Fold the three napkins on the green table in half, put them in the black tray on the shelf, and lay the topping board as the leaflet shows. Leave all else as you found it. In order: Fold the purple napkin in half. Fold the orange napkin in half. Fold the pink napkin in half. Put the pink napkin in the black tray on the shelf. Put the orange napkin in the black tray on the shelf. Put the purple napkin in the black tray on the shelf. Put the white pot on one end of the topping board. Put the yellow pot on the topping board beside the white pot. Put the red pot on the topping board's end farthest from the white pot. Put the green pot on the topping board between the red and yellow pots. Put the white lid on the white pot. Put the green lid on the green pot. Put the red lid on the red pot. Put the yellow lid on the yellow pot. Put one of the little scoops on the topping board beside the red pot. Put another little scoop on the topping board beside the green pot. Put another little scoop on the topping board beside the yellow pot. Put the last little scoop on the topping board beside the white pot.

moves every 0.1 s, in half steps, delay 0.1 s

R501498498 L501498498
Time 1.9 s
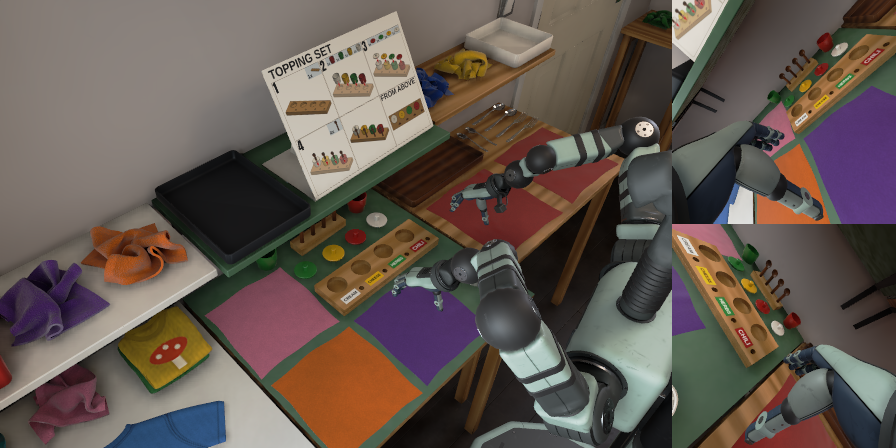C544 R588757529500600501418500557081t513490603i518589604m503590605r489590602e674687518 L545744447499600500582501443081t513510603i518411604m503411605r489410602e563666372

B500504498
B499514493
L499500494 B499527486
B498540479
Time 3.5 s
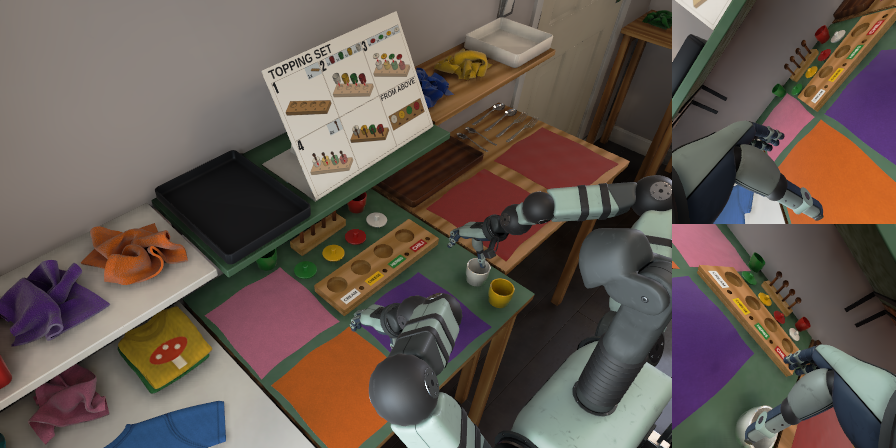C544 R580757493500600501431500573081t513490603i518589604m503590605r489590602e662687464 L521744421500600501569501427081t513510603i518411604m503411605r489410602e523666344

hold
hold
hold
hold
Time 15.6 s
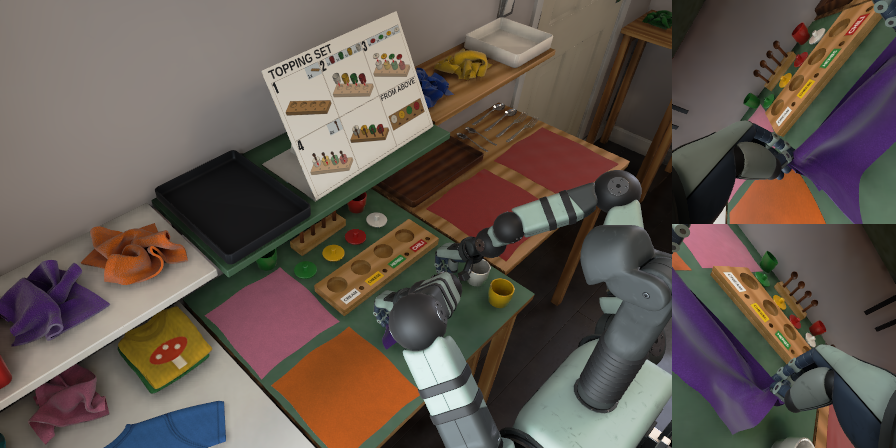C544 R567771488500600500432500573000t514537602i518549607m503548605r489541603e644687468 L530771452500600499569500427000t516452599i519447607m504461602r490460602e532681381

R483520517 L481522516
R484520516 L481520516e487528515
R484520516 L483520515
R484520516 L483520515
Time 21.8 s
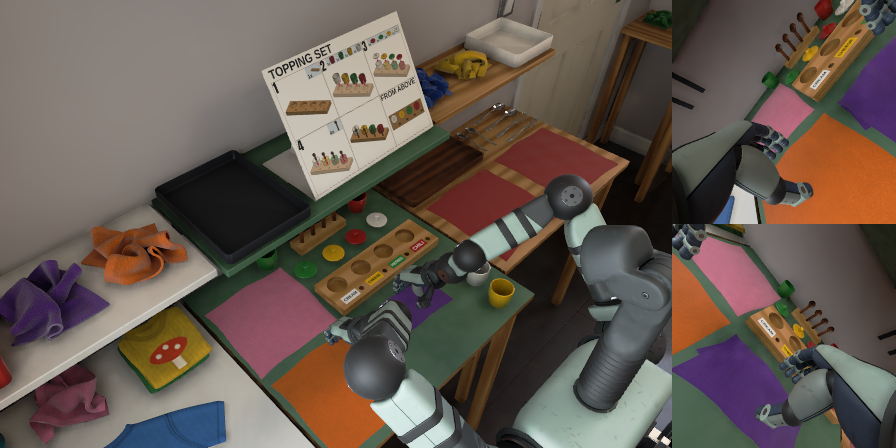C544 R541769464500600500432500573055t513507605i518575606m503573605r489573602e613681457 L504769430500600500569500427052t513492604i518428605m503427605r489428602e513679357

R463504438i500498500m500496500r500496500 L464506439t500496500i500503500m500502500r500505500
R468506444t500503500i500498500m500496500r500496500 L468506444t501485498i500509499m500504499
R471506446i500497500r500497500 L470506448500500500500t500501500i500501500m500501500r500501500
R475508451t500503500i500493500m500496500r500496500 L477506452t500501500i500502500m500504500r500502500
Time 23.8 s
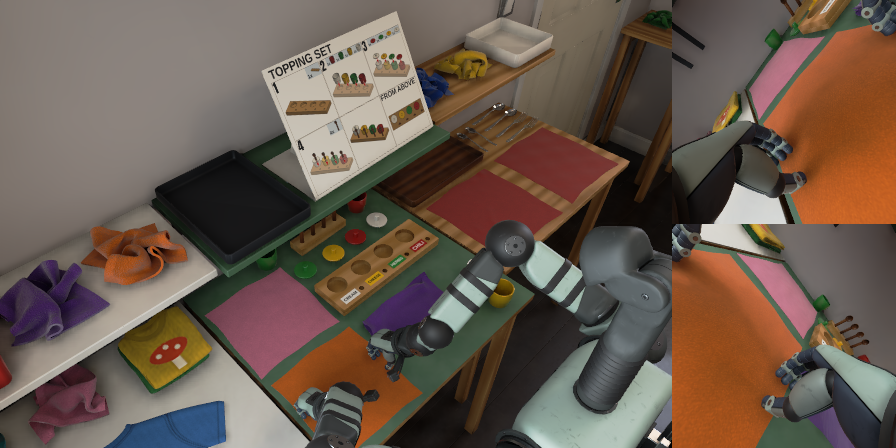C544 R524788433500600500432500573027t513520605i518560605m504559605r490560602e583693437 L487788399500600500569500427027t513481605i518441606m504441605r490440602e498693329

hold
L503500499
hold
R502500501 Li500500499
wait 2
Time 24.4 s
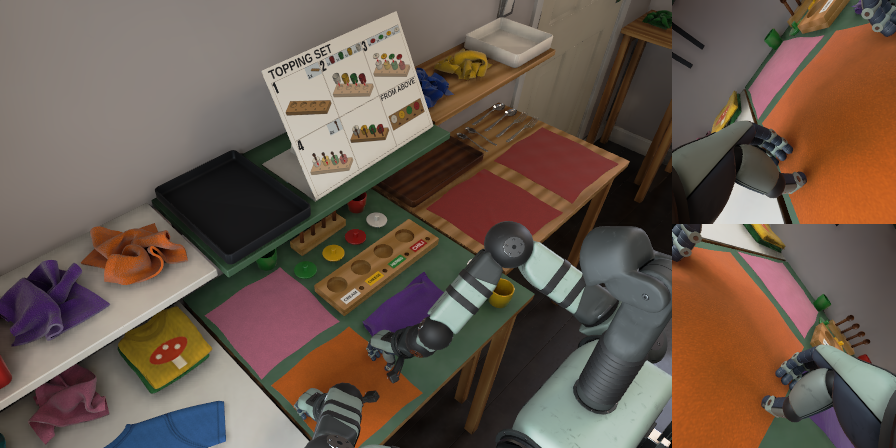C544 R524789433500600500432500573027t513520605i518560605m504559605r490560602e583693437 L487789399500600500569500427027t513481605i518441606m504441605r490440602e498694329

R504500501
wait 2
Li500500501
R504502501 L503502499t500501500
R504504501m500501500 L503504499
Lm499499501
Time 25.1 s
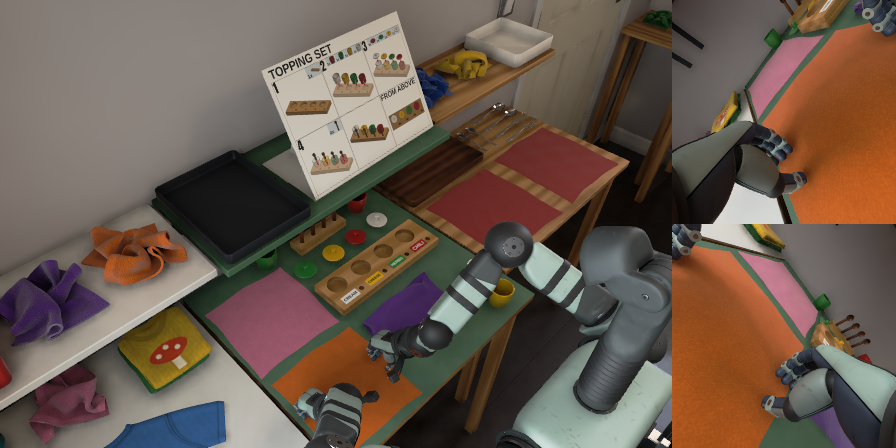C544 R525789433500600500432500573027t513520605i518560605m504559605r490560602e583694437 L487789399500600500569500427028t513481605i518441605m504441605r490440602e498694329

R502504501t499499500
hold
Rm499501500 Li500499500m500499500
Rt499501500i500499500m499499500r500498500 Lt500498500i500502500m500502500r500502500
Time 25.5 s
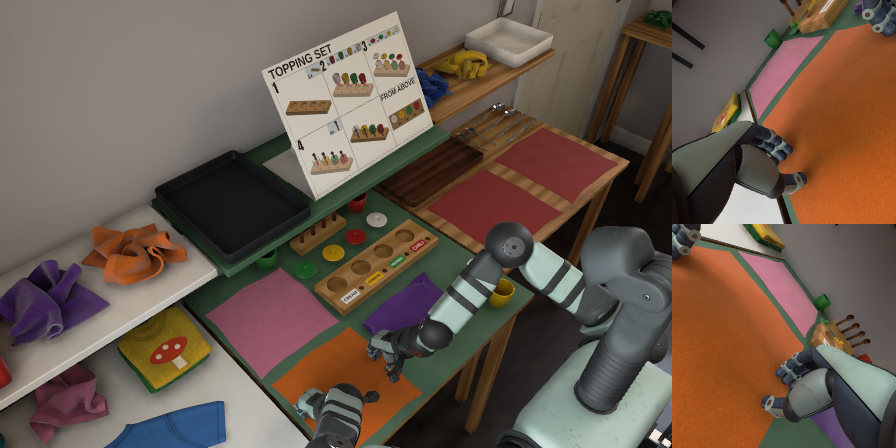C544 R525789433500600500432500573028t513519604i518560605m504559605r490560602e583694438 L487789399500600501568501427028t513481605i517441606m503441605r490440602e498694329

Rm500499500r500496500 Lt500495499i500503499m500501500r500505500
Rt501513497i500494499m500497499r500495500 Lt501485496i500509498m500504499r500507500
Rt502526491i500487496m501493498 Lt502476492i500514496m500507498
Rt504535485i499481494m500490497 Lt503473489i500516495m501509497r500504500
Rt503526486i499484494m500491497r500497500 Lt503477488i499514494m501509497r500503500
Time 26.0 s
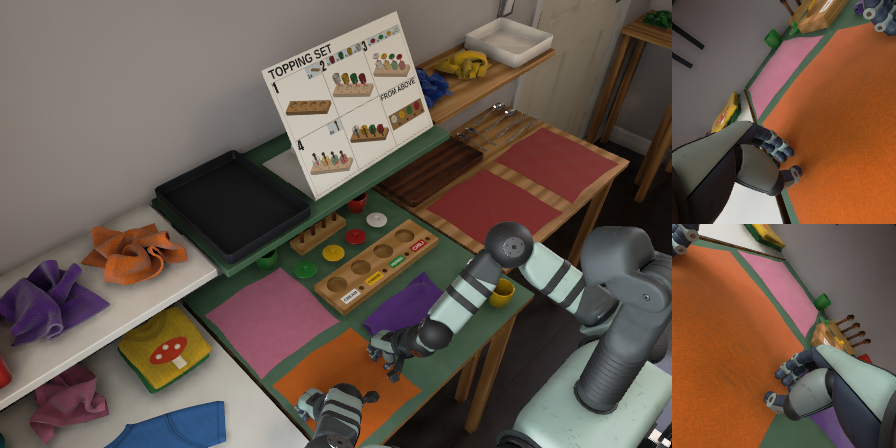C544 R525789434500600500432500573013t514530602i518554604m503556604r490555602e583694438 L487789399500600500568501427009t513468601i517449604m503444604r490446602e498694329

Rt502515492i499489496m500493498r500496500 Lt502485492i499511495m500507498r500503500
Rt498482508i501506503m500505503r500499500 Lt499516507i500494503m499497503r500499500
Rt499483508i501503503m500503504r500498500 Lt500511506i501497502r500501500
Rt499487506i501501502m500501503r500497500 Lt501499501i500504499m500500501r500503500
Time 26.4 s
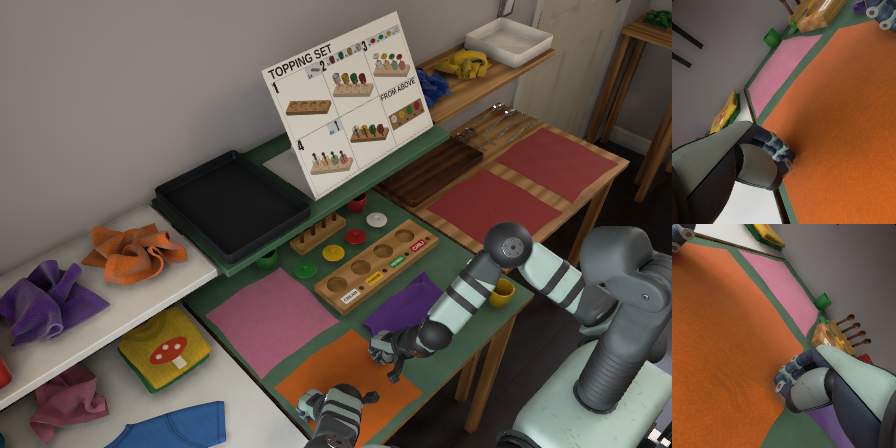C544 R525789433500600500432500573000t513543598i517549603m503548602r490552602e583694438 L487789399500600500568500427000t513458598i517453603m503452602r490449602e498694329

Rt500496502m500500501 Lt500505503i500498502m500500502r500502500
Rt501511497i500497499m500499499r500496500 Lt500501501i500498501m500499501r500503500
Rt502520493i500493497m500497498 Lt501492497i500503499m500501500r500503500
Ri500492497 Lt500503501i501497501m500498501r500500499
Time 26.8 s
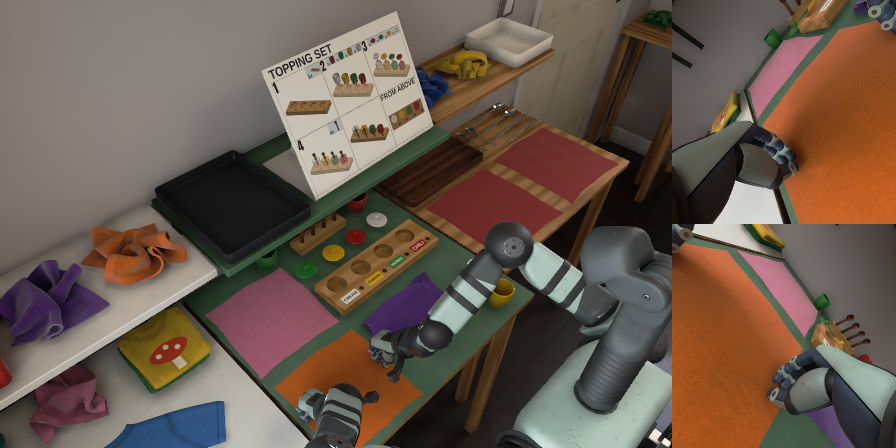C544 R525789433500600500432500573006t513531604i517549605m503550605r490549603e583694437 L487789399500600500568500427002t513466603i517453604m503451604r490451602e498694329

Rt501510496i500495498 Lt500506502i501498502m500500502r500499500
Rt502509496i499494498m500498500r500499500 Lt499506503i500497502m500499502r500502500
Rt500492503i500501501m500501502r500496500 Lt500499501i500501501m500502501r500504500
Rt500495503i500499501m500499502r500494500 Li500504500m500504500r500505500
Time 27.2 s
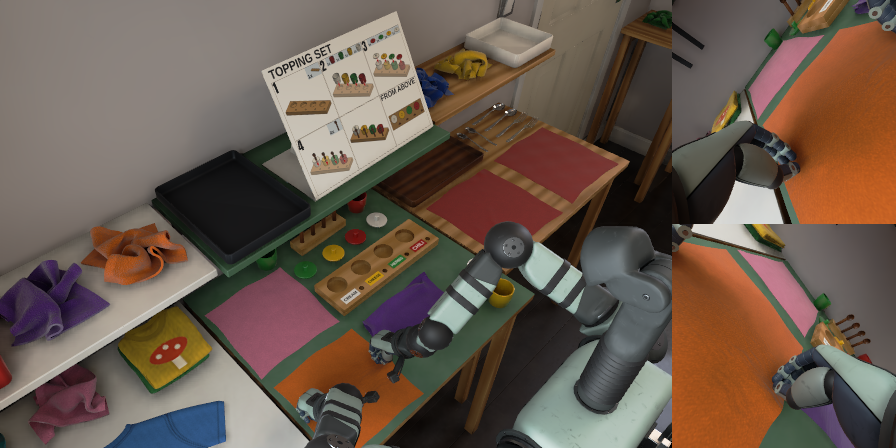C544 R525789434500600500432500573000t513542601i518548604m503548603r490547603e583694438 L487789399500600500569501427003t513468604i518453605m503451605r489452602e498694329

Rt500496503m500498501r500494499 Lt500496500m500505500r500505500
Ri500498501m500497501r500494499 Lt500495500i500505500m500505500r500505500
Rt500502501i500497501m500496501 Lt500495500i500505499m500505500r500505500
Rt500504500i500496500m500496500 Lt500493500i500505499m500505500r500504500
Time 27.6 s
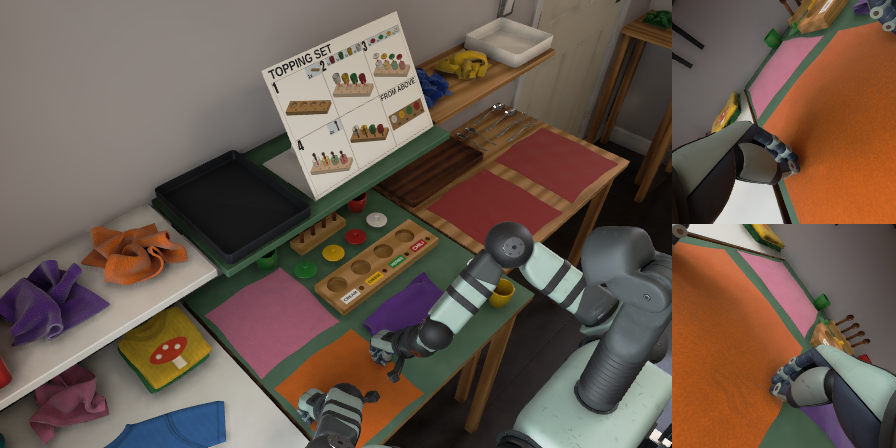C544 R525789434500600501432500573000t512537604i518547605m503546605r489541602e583694437 L487789399500600500568500427000t512466605i518456606m503456605r489458602e498694329

Ri500494499m500495500 Li500505498m500505500
Ri500493498m500494499 Lt502483494i499509497m500503498
Lt504469485i498516492m501507495
Rt501506499i500496499m500499500 Lt506460476i497522488m501509493
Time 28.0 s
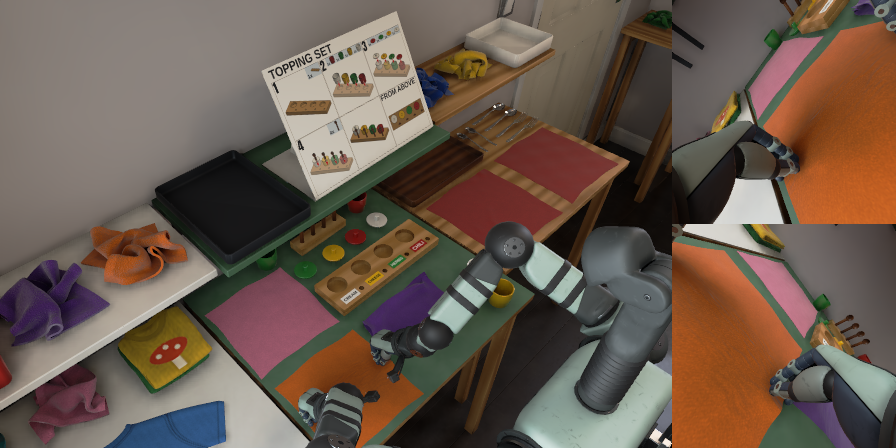C544 R524789434500600501432499573000t512536605i518544606m503542606r489538602e583694437 L488788399500600500568500427000t512465606i518458605m503460605r489462602e498694329

Rt503521492i499490496m500496497 L500504500t506463477
Rt505533483i498482491m501492495
Rt507540476i497477488m501489494 Lt506468479
Rt507535477i497479488
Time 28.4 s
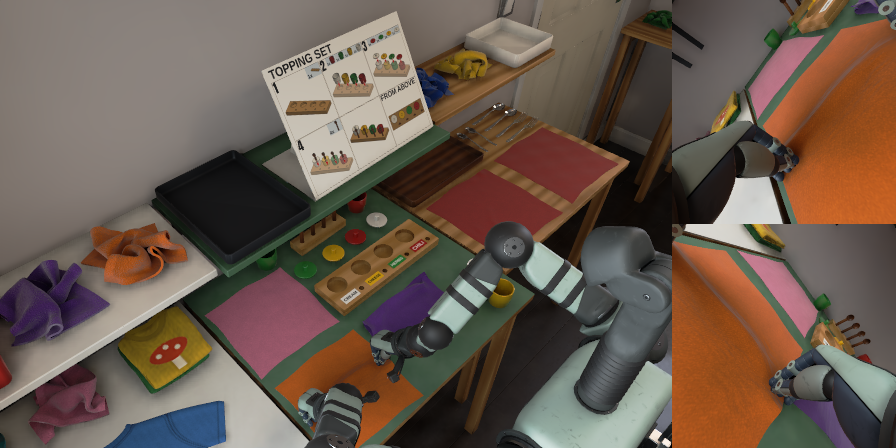C544 R525789434500600500432500573000t511542604i519542605m503541605r489538602e583694437 L487789399500600500568500427000t511458603i518460605m504460604r489462602e498694329

Rm501490494
Rt507533478
Ri497480489
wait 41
R504502498
R504494498 L501494498
R503484499 L501484498
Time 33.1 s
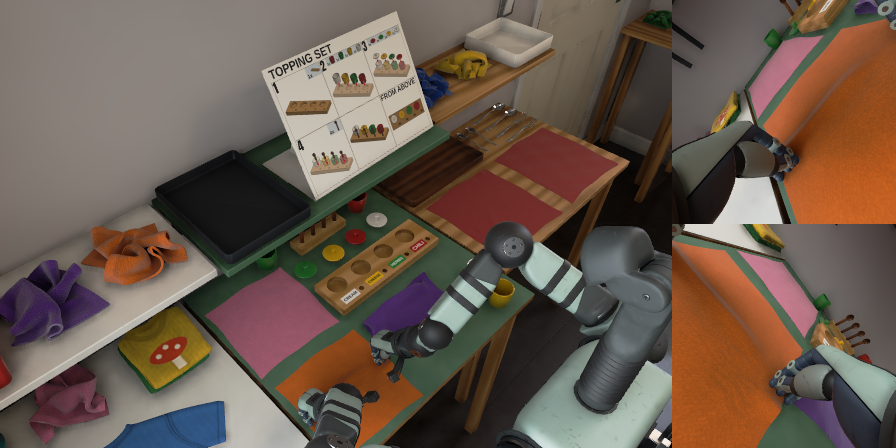C544 R525789434500600500432500573000t512545603i519541605m504541605r489538602e583694437 L487789399500600500568500427000t511458603i518460605m504460604r489462602e498694329

R502476501 L503476499
R504474501e512490508 L503474499
R504476501 L503474499
R502476501t500494502i499500501m499501501r500504500 L502476501t502497498i499503499m500501500r500496500
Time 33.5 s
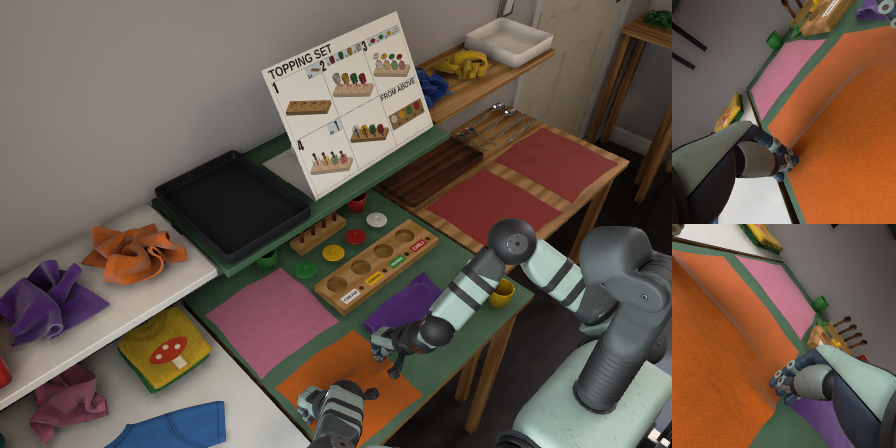C544 R525785433500600500432500573000t512545603i519541605m504541605r489538602e585691438 L487785399500600500568500427000t511458603i518460605m504459604r489462602e499692327

R502474501t500492501i500501501 L502476501
R503478499t499493500 L503478499t502497498
R503486499t500494499i501500500 L503484499
R503494499t499497499i500498499 Lt501496498i500504499m499500500
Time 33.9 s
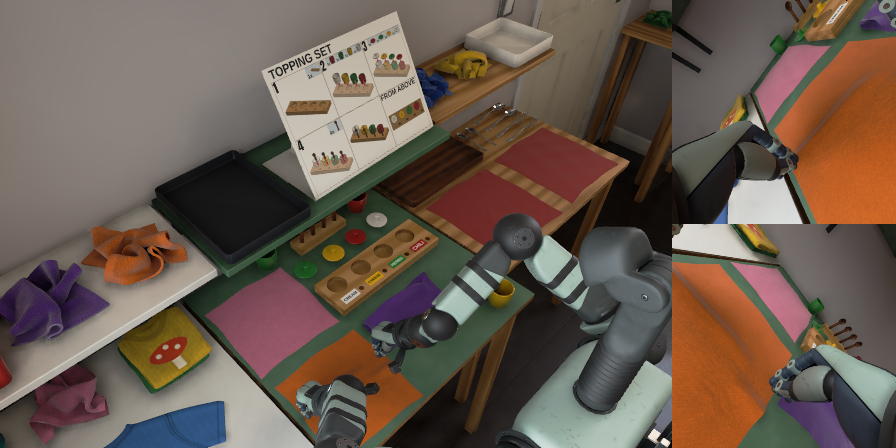C544 R525780434500600500432500573000t512541603i519544606m503541605r490542602e587689438 L487780399500600500569500427000t512461604i518457606m504459605r489458602e501689326

Rt500501499i500497499 Lt501497498i500503499
L503500499t500500499i500501500m499499501
Ri500499500
Rt499500499 Lm500499500
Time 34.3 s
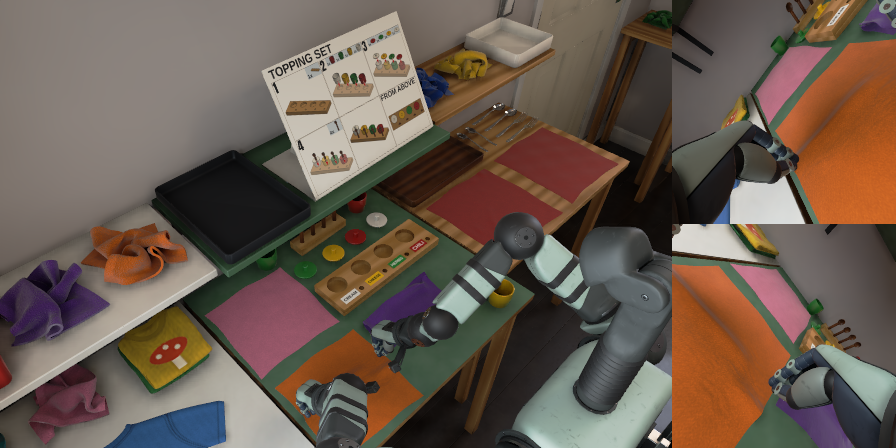C544 R525780434500600500432500573000t512540602i520542605m503541605r489542602e587688438 L487780399500600500569500427000t511462603i518458606m503459605r489458602e501689325

L504498501t501498499i500502499
R504498498
L504498501t500498499
R503498499
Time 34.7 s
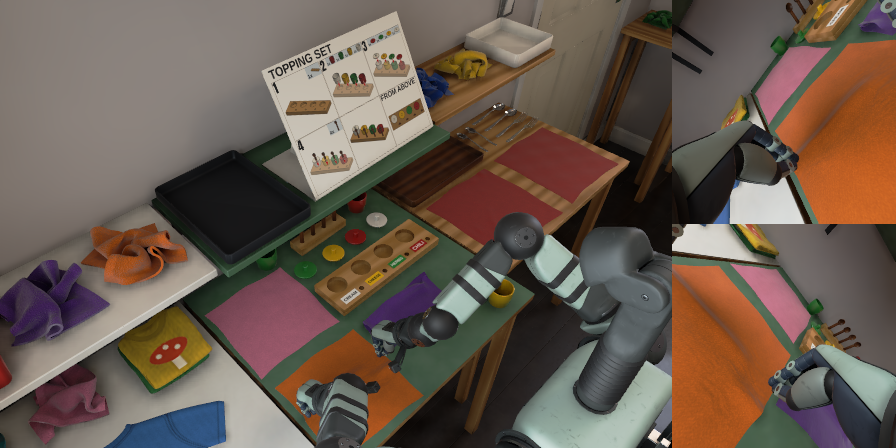C544 R525780433500600500432500573000t512539602i520542606m503541605r489542602e587688438 L487780399500600500569500427000t512462603i519457606m503459605r489458602e501689326

hold
hold
R505500496t499499500i500501500m499502501r500501500 L503500499t500500499i501500500m500498501r500499500
R506500495t499497501i501502501m499503501 L504500498t500502500i500499500m500497501r500498500
R507500493t499491501i501507502m499508501r500506500 L505500496t500509501i501493501m499492501r500494500
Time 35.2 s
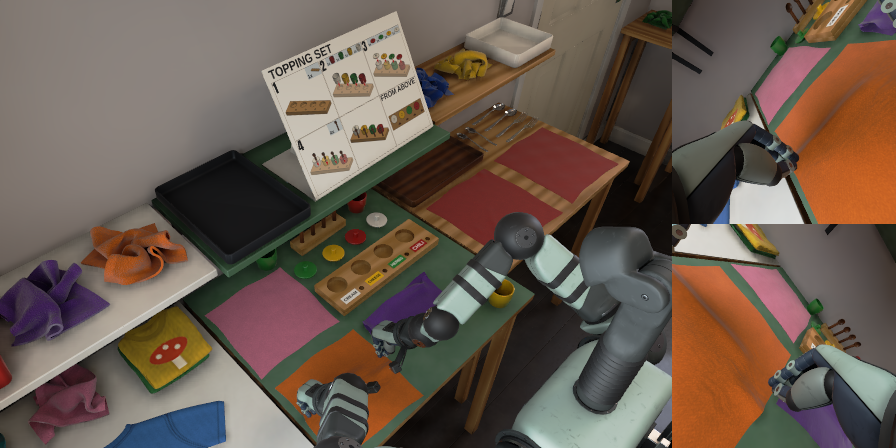C544 R525780433500600500432500573000t511539602i520542606m503541605r489543602e587688438 L487780399500600500569500427000t512462603i519457606m503458605r489457602e501689326

R506500492m499506501r500504500 Lt500507501i500495500m500495500r500496500
R506500492t499491501i500506500m500507500r500506500 L504500498t500508501i500493500m500493500r500494500
R506502495t500491501i499509501m501507500r500507500 L505502496t500508501i499493500m500493500r500493500
R506504495t501490501i499510500m501510500r500509500 L505504496t500510500i499490500m500490500r500490500
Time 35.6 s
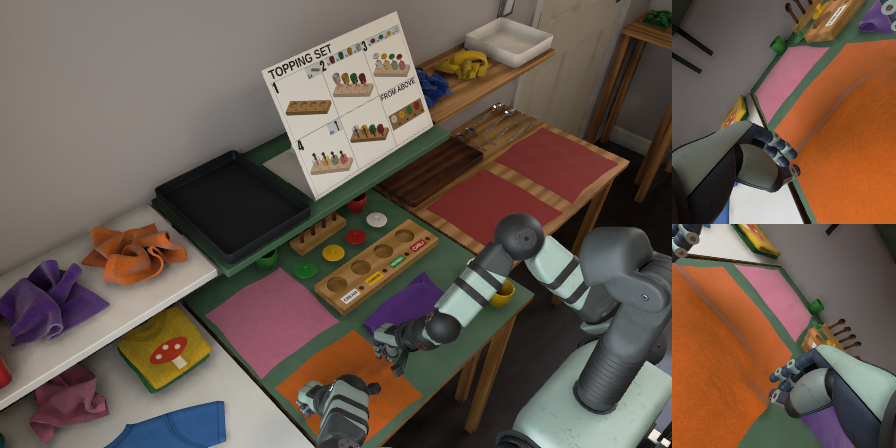C544 R526780431500600500432500573007t510529603i520549607m502549606r489548602e587688437 L488780398500600500569500427007t511471604i519451606m503451605r489452602e501689325

R506508495t501489501i500512499m501511500r500511500 L502508497t501511500i499490500m500490500r500489500
R506514495t501489501i499513499m500511500r500510500 L502514497t501511500i499489500m501489500r500489500
R505518496t501489500i499513498m500511499r500511500 L504516498t501511500i500489500m501489500r500490500
R505518496t501489500i499512498m500511499r500512500 L504516498t501511501i499489500m501489500r500489500
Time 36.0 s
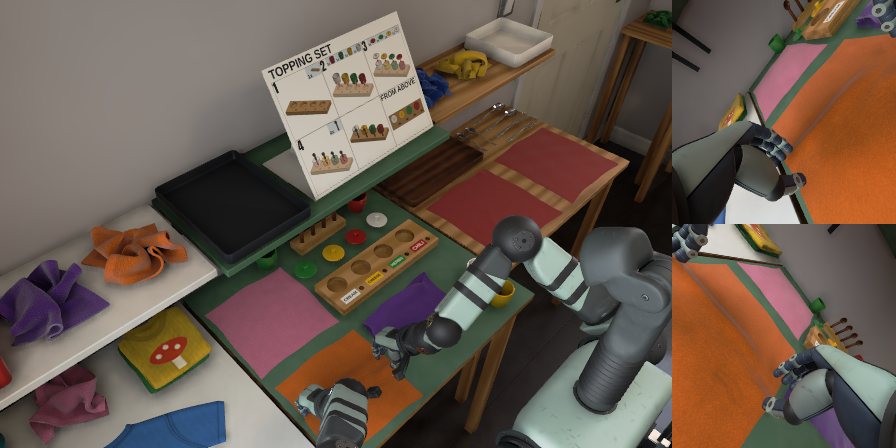C544 R527783430500600500432500573032t511517604i519561607m503562606r489561602e586689437 L488783397500600500569500427032t512483604i518438606m503438605r489439602e500690325

R505516496t501493500i499507498 L504516498t500509501i500491500m500491500r500490500
R504514498i499504499m501504500 L503514499
R503514499 L503512499t500503500
R502512501 L503510499
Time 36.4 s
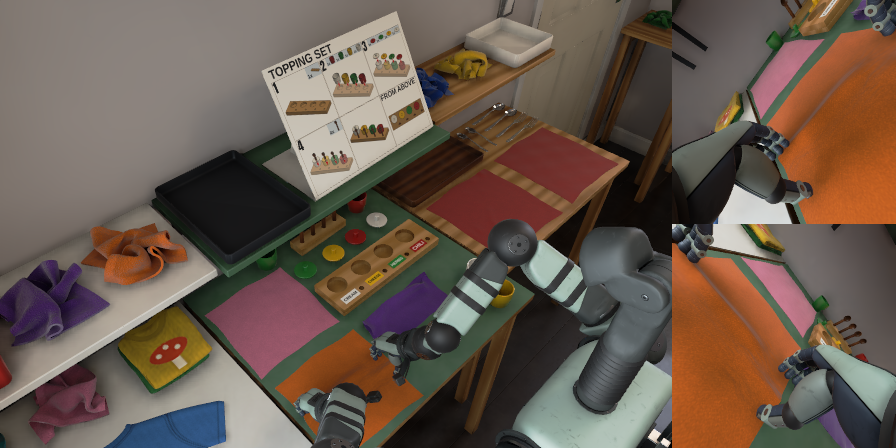C544 R527786430500600500432500573049t512509604i518570605m503571605r489571602e584691436 L488786397500600500569500427053t512493605i518428606m503428605r489428602e499692327

R502510501 L502510501
R503510499 L502508501
R503510499 L503508499
hold
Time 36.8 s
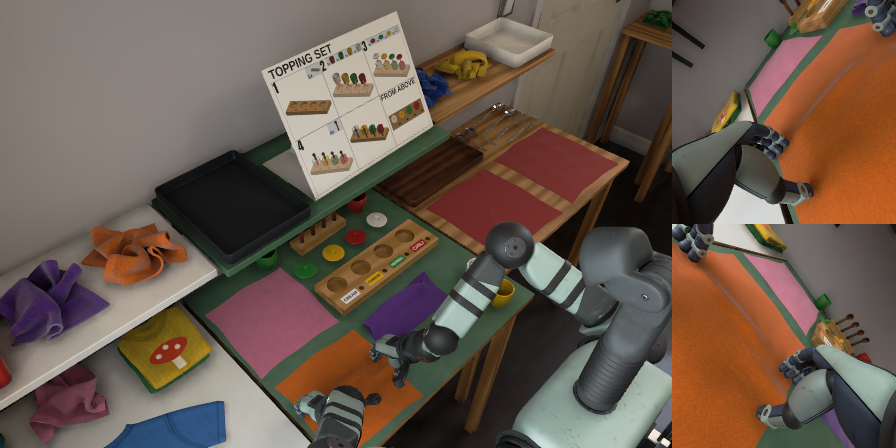C544 R527789430500600500432500573050t512508604i518571605m504571605r489571602e583693436 L488789397500600500569500427054t513494605i518427606m503428605r489427602e498693328

L504504498
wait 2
Rt500505500i500497500m500497500r500496500 Lt500497500i500501500m500503501r500503500
Rt500507500i500495500m500495500r500495500 Lt500495500i500503500m500505501r500505500
Rr500495500 Lm500505500
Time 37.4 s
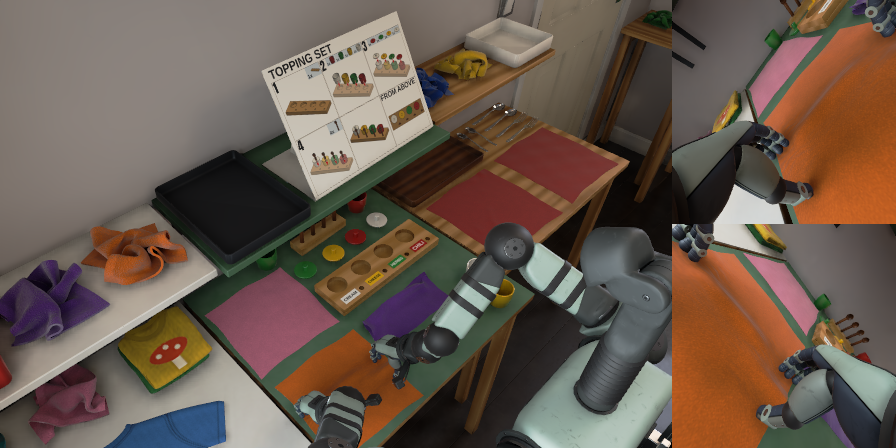C544 R527789430500600501432500573049t512509604i518570605m504570605r489571602e583693436 L488789397499600501569501427054t512494605i518427606m503428605r489428602e498694328

Rt500504500i500495500m500495500r500495500 Lt500496500i500503500m500505500r500505500
Rt500504500i500495500m500495500r500495500 Lt500496500i500503500m500505500r500505500
Ri500495500r500495500 Li500504500m500505500r500505500
Rt500503500i500495500m500496500r500495500 Lt500496500m500505500r500505500
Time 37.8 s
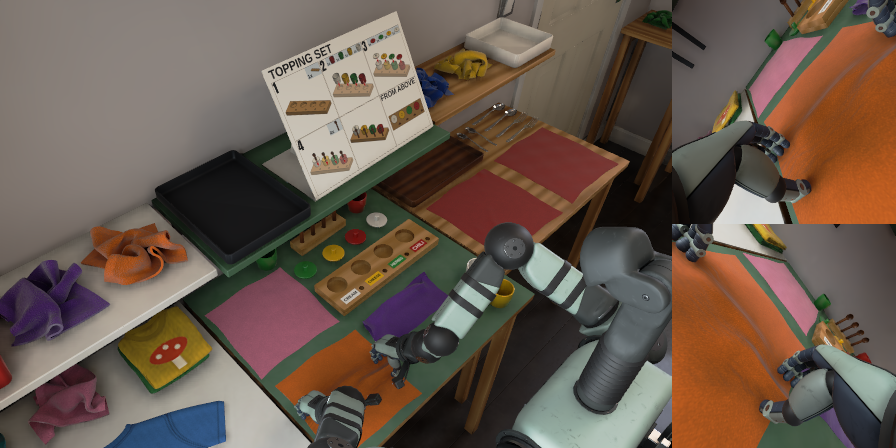C544 R527789430500600501432499573038t513515604i518566605m504565605r489564602e583693436 L488789398499600501569501427046t512490605i518430606m503431605r489434602e498694328

Rt500503500i500495500m500496500r500496500 Lt500496500i500505500m500505500r500505500
Rt500503500i500494500m500496500r500496500 Lt500496500m500505500r500505500
Rt500504500i500494500m500496500r500496500 Lt500495500i500506500m500505500r500505500
Ri500494499m500496500r500496500 Li500506500m500505500r500505500
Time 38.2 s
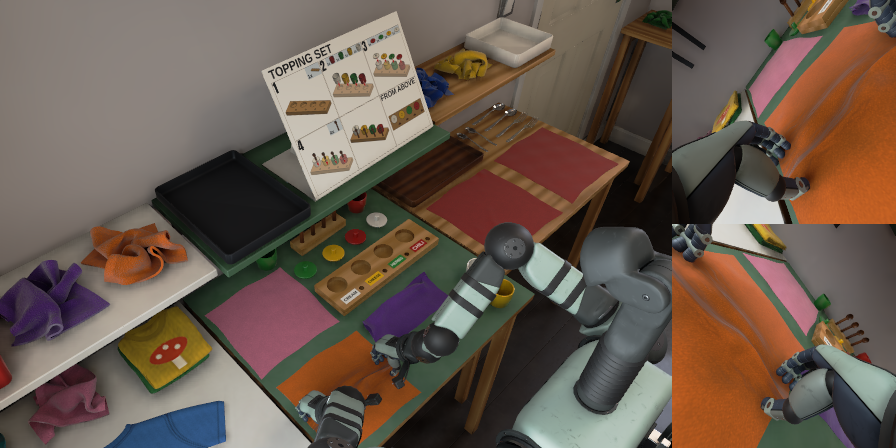C544 R527789430500600501432499573031t513518604i518562606m504560605r489559602e583693436 L488789398499600501569501427040t512487605i518434606m503436605r489440602e498693328

Rt500504500i500493499m500496500r500496500 Lt500495500i500506500m500505500r500506500
Rt500504500i500494500m500496500r500496500 Lt500494500i500507500m500505500r500506500
Rm500496500r500496500 Lt500494500i500508499m500505500r500506500
Rt500504500i500496500m500496500r500496500 Lt500494499i500509499m500505500r500506500
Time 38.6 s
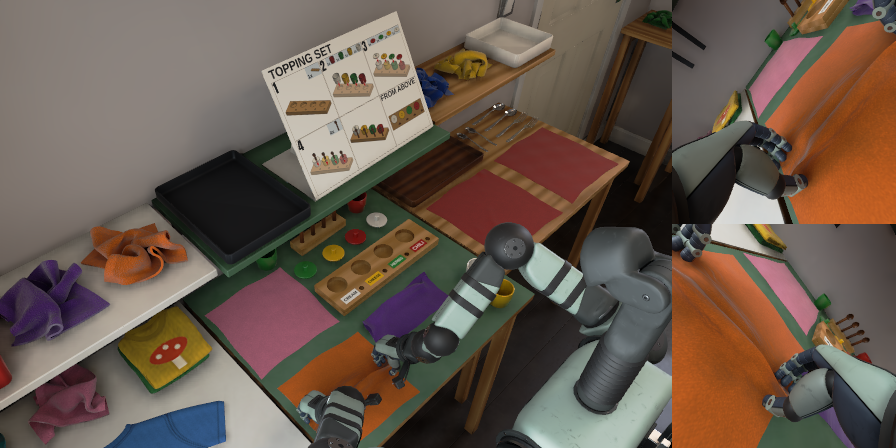C544 R527789430500600500432500573022t513521604i518555605m504556605r489554602e583693436 L488789398499600501569501427031t512483605i518438606m503442605r489447602e498694328

Rt500504500i500494500m500496500r500496500 Lt500493499i500508499m500505500r500506500
Rt500504500i500494500m500496500r500496500 Li500506500m500505500r500506500
Rt500505500i500494500m500496500r500496500 Lt500495500i500505500m500505500r500506500
Rt500505500i500493499m500496500r500496500 Lt500496500i500505500m500505500r500506500
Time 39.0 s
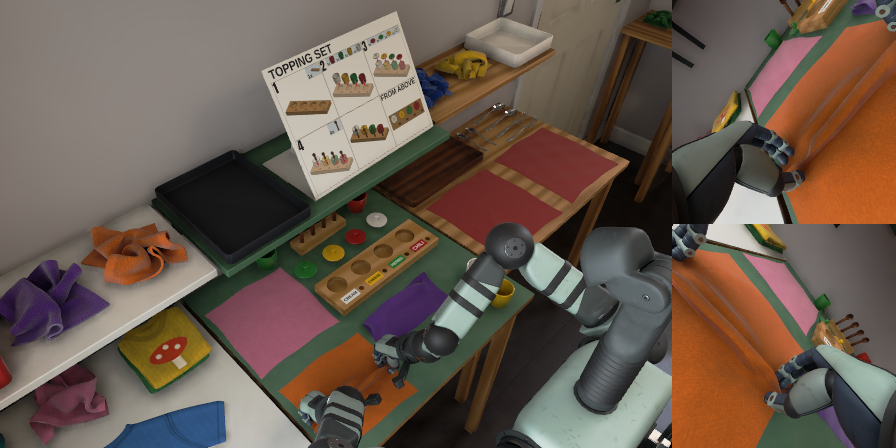C544 R527789430500600500432499573013t513526604i518551606m504551605r489549602e583693436 L488789398500600501569501427017t512477604i518446605m503448605r489454603e498693328

Rt500505500i500492499m500495500r500496500 Lt500496500i500506500m500505500r500506499
Rt500505500i500493499m500495500r500495500 Lt500495500i500507500m500505500
Rt500506500i500494499m500495500r500495500 Lt500495500m500505500
Rt500507500i500494499m500494500r500495500 Lt500495500i499502499m500505500
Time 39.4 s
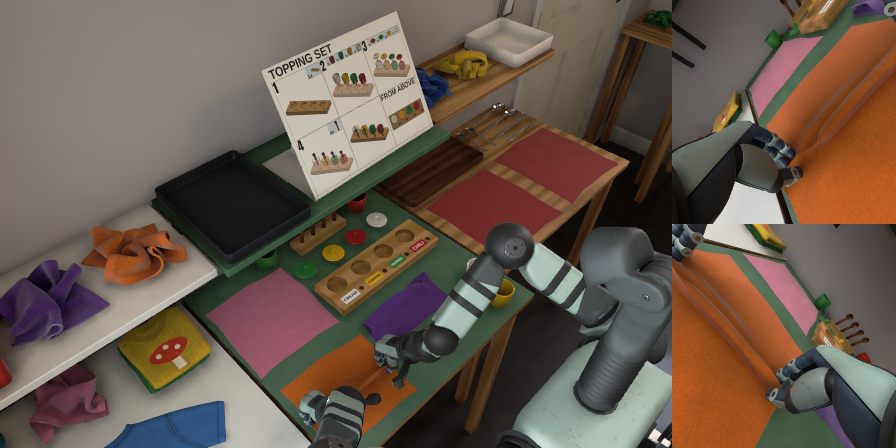C544 R527789430500600500432500573004t513529605i518545606m504547606r489544602e583693436 L488788398499600501569501427008t513473605i518450607m503454605r489461602e498693328

Rt500502499i500494498m500494499r500496500 Lt500493500m500506500
Rt500512496i499494498m500496498 Lt500492499m500506499
Rt502528489i498486494m500492496 Lt501490497i500508498m501504498
Rt505540479i497481489m501489493 Lt502475489i499517494m501508495
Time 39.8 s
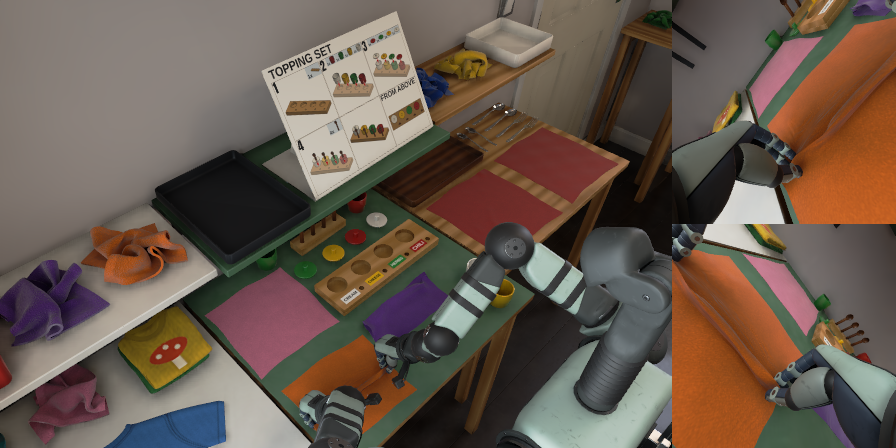C544 R527789430500600500432500573001t513529606i518541605m504543606r489539602e583693436 L488788398499600501569501427005t513471606i517451606m503457607r489461602e498693328

Rt506542476i497478488m501487493 Lt505464480i499524490m502512493
Lt505462477i499524488m502513492
Rm503491495 Lm502512493
Rm502491495
